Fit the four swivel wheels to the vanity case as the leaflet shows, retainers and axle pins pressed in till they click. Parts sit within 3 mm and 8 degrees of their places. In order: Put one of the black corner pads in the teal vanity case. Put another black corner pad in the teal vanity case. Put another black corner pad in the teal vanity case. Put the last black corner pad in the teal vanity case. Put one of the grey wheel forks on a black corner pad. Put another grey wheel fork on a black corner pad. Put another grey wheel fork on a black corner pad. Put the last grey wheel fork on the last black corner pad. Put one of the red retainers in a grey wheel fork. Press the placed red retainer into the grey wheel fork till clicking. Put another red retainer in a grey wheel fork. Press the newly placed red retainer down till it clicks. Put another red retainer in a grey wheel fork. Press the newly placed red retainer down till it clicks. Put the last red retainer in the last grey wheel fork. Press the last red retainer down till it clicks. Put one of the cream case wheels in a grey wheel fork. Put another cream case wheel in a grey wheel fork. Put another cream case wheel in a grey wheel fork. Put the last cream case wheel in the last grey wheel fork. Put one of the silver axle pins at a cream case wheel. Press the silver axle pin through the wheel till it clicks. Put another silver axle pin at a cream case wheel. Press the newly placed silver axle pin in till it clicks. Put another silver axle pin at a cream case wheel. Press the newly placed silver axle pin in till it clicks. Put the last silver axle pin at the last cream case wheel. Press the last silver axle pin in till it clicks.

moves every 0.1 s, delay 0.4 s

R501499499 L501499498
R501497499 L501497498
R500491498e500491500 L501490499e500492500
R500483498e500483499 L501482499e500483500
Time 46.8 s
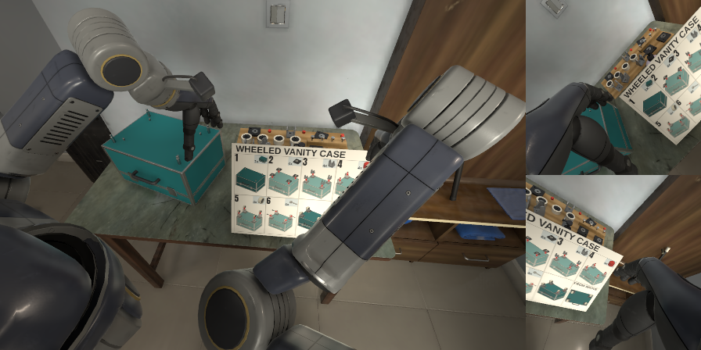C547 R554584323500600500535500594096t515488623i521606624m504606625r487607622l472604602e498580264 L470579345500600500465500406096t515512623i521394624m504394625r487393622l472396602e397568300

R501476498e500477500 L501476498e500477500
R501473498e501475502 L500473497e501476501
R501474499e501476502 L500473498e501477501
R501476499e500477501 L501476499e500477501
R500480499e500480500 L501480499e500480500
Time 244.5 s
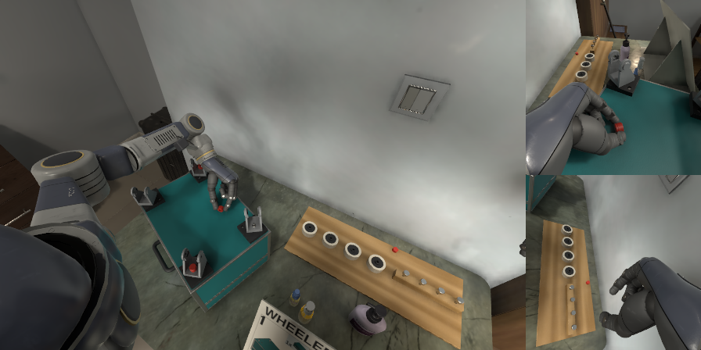C547 R624602288500600500459500591016t515525625i515569626m506543575r490540566l478539560e623586199 L472638343490579440401500515004t516467625i515440626m506457574r490460566l479461559e415581316

L500499499
L500492498m500500497r500499498l500499498e499492502
L501484497502501499500t500492498i501506498
L502484496509504495500t501493498
L502489495515507490500
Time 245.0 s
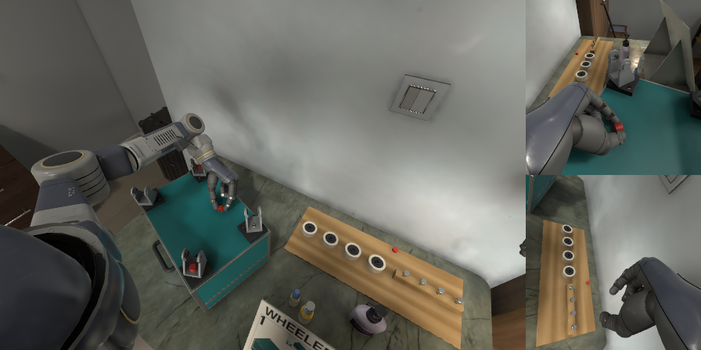C547 R624602288500600500459500591016t515525625i515569626m506543575r490540566l478539560e623586199 L472638343490579440401500515003t516467625i516441626m506456569r490460561l479461555e415581316

L501492494519509487500m500500501r500500501l501500501
L502494493521510486500e480502481
L502495493522510486500e481504480
L501496493522510486500e482508478
L501497494522510485500e484513476
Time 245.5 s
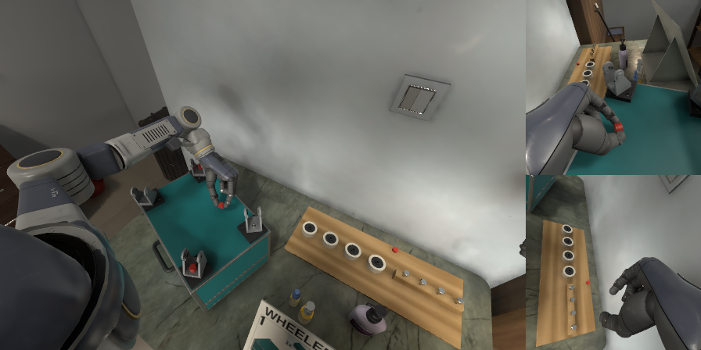C547 R624602288500600500459500591016t515525625i515569626m506543575r490540566l478539560e623586199 L473632342494588454403506523003t515466625i516440626m506456567r490459560l478460554e410578313

L500499494522511485500e486515475
L500501494522511486500e488518474
L500503494521510486500e491521473
L499504494521510486500e493523471
L499505495522510486500e496524470
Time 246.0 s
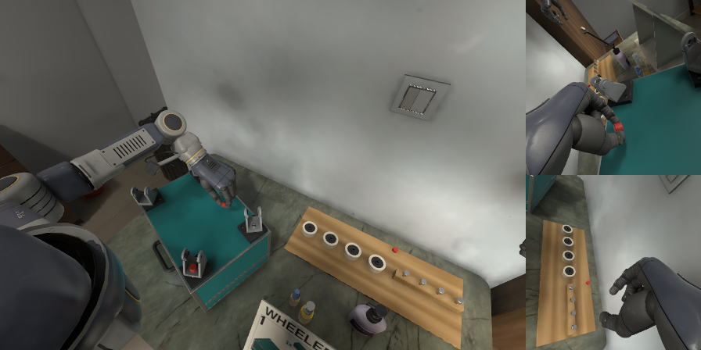C547 R624602288500600500459500591016t515525625i515569626m506543575r490540566l478539560e623587199 L475631340515599493413516546003t515466625i516440626m507456568r490459561l479460555e400581301

L499507495522511486500e500526471
L499508496522511486500e503526471
L498509497521510487500e505525473
L498509497518509488500e507522477
L499507498514507491500e507517484
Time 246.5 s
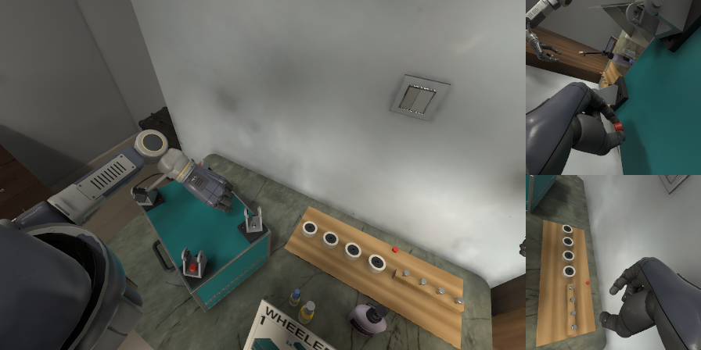C547 R624602288500600500459500591016t515525625i515569626m506543575r490540566l478539560e623587199 L476632339541587527428513568003t515466625i516440626m507456568r490459561l479460555e395593285

L499505499510505494500e505511490
L499503499505503497500
hold
Lt502493498
hold
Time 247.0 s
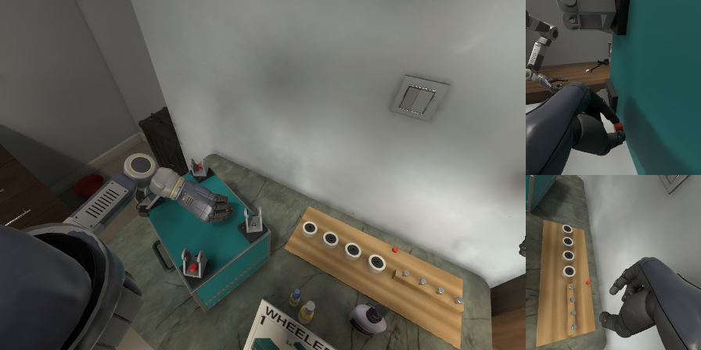C547 R624602288500600500459500591016t515525625i515569626m506543575r490540566l478539560e623586199 L476636339563563544442501581003t515466625i516440626m507456568r490459561l479460555e398605272

hold
L500502499
L499504499
L499505499
L499504499
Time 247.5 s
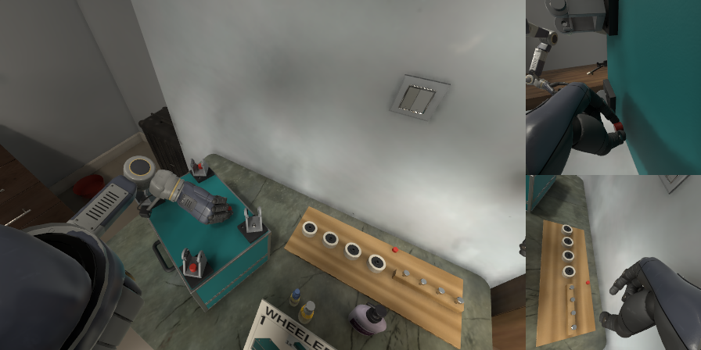C547 R624602288500600500459500591016t515525625i515569626m506543575r490540566l478539560e623586199 L476636339565561545443500582003t517466625i516440626m507456568r490459561l479460555e398606271

hold
hold
hold
Lt500497499i500503499
Lt501500500i500501500
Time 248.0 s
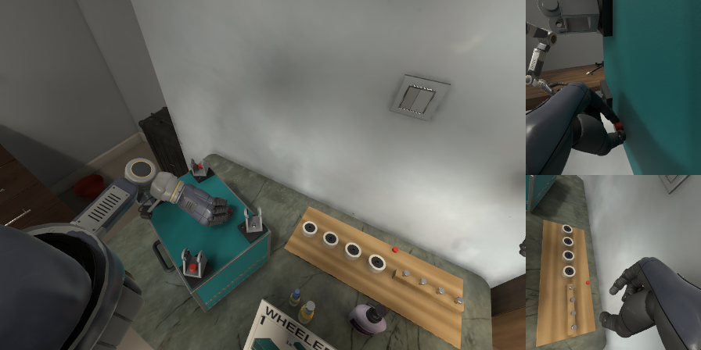C547 R624602288500600500459500591016t515525625i515569626m506543575r490540566l478539560e623586199 L476638339565561545443500582003t516466625i516440626m507456568r490459561l479460555e399607271

Lt500502500i500499500
Lt501503500i500497500
Lt501504500i500496500
Lt500508500i499493500m500500502r500500501l500500501
Lt500517499i499486499r500500502l500500502
